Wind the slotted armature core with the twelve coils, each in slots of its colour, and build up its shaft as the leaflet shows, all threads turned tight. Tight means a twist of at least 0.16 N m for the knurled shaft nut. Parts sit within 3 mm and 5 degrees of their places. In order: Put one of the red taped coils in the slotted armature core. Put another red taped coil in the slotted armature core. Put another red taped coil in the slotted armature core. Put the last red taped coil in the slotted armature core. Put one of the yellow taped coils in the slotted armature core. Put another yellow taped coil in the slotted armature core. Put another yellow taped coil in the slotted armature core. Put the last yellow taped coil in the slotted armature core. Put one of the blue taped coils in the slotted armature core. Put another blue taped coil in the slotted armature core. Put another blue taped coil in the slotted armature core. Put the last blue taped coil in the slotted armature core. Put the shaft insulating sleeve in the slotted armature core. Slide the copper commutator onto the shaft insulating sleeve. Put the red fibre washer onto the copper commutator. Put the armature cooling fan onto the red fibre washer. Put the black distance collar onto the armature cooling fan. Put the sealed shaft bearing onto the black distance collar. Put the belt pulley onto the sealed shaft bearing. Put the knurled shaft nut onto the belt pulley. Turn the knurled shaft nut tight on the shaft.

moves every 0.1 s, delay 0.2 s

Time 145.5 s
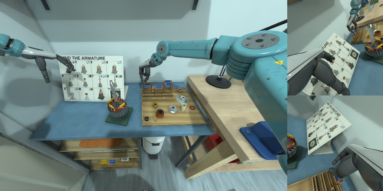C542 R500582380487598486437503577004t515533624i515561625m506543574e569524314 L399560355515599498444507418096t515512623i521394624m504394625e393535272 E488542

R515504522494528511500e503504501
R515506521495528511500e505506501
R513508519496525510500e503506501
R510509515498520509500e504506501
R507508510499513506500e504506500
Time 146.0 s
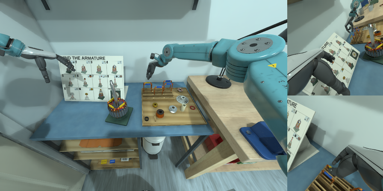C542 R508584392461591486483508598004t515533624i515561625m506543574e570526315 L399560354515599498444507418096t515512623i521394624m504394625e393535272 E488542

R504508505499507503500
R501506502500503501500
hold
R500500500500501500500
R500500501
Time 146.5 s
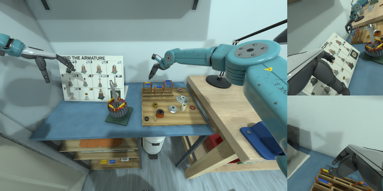C542 R511588397451587493504510599004t515533624i515561625m506543574e571529315 L399560354515599498443506418096t515512623i521394624m504394625e393535272 E488542

hold
hold
hold
R500502500
R500506500
R500511499
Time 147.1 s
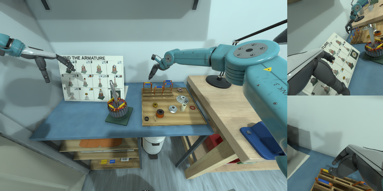C542 R510588397451587494505510599004t515533624i515561625m506543574e571529315 L399560354515599498444507418096t515512623i521394624m504394625e393535272 E488542

R500515499e503512501
R501517499
R501516500t500502500i500497500
R500512500501499500500t500505500i501495500
R500508500
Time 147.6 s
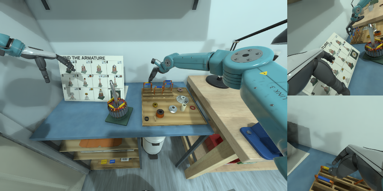C542 R511594397451587493505510599004t515533624i515561625m506543574e571533316 L399560354515599498443506418096t515512623i521394624m504394625e393535272 E488542

R501505500t500504500i501495500
Rt500504500i501495500
Rt500504500i500495500
Rt500503499i500497499
R500497500t501506497i501494497m500500498
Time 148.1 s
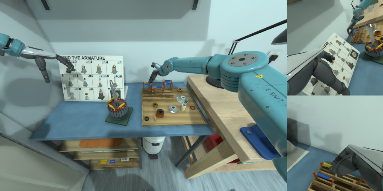C542 R511598397451587494504509599000t515537625i517555626m506543574e571535316 L399559354515599498443507418096t515512623i521394624m504394625e393535272 E488542

R500493500t501510496i502490495m500500497
R500485500t501512496i501493496m500500497
R500478500t501514496i501492496m500500497
R500470500i502490496m500500497
R500464500t501511497i502488496m500500497
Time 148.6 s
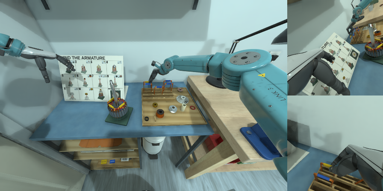C542 R511595397451587494504509599000t515538624i517553625m506543572e572534316 L399559354515599498444506418096t515512623i521394624m504394625e393535272 E488542

R500461500e501481496
R499462500t501509497i502487496m500500497e498480496
R499470500
R500481500
R500490500t501510496m500500497
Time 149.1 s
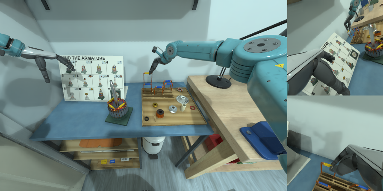C542 R511577397451587494504509599000t515540624i516554626m506544568e573525314 L399560354515599498444507418096t515512623i521394624m504394625e393535272 E488542

hold
R500499500
Rm500501498
hold
R498498498500501501500
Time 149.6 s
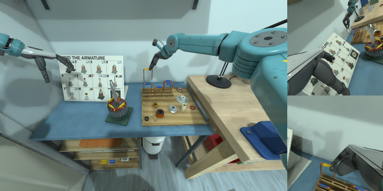C542 R511571397451587494504509599000t515539624i517554626m506544564e573522313 L399559354515599498443507418096t515512623i521394624m504394625e393535272 E488542

R495495495500503501500t501509497i501490496
R488492487501507500500
R479492477501512500500t502509498e498472491
R471494468501516500500e493471490
R466496463502519500500e488477492
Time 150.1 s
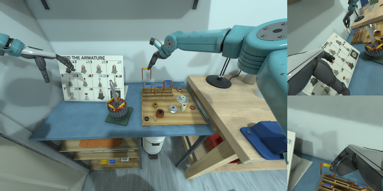C542 R507569393450586498511509599000t515539624i516554626m506545563e573518312 L399559354515599498444506418096t515512623i521394624m504394625e393535272 E488542

R460499458502522500500t501509497e481488497
R456497454503524500500i502491497e466487497
R456499452503524500500e455490497
R458500452503523499500e454502500
R466505454501519499500e462516505
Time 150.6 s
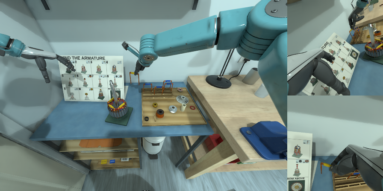C542 R488567372453586520547504588000t515539624i516554626m506545563e564508309 L399560354515599498443506418096t515512623i521394624m504394625e393535272 E488542

R474507457501513500500e468515503
R484508464500508500500
R491509472500504500500e486506500
R496508482e495509503
R498506490e499510504
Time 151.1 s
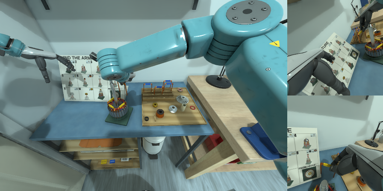C542 R474570351461585534568501574000t515540624i517554626m506545562e546511309 L399560354515599498443506418096t515512623i521394624m504394625e393535272 E488542

R500503496499500500500e501507503
R500502499
hold
hold
hold
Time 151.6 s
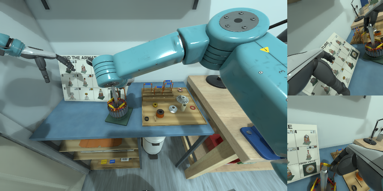C542 R473572347461586534568502573000t515540624i517554626m506545562e545514310 L399559354515599498443506418096t515512623i521394624m504394625e393535272 E488542

R500503500499500500500
R500506499499499501500
R500508499
R499508498e500509504
R498507497e499511504 Le501501500
R498505497t502507498e498510503
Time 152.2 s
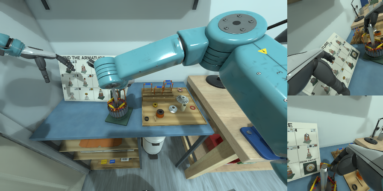C542 R473574346460586533567503574000t515540624i517554626m506545562e545515311 L399559354515599498444507418096t515512623i521394624m504394625e393535272 E488542

R499504498e499507502
R500505499
R500505500
R500505500
R500504500
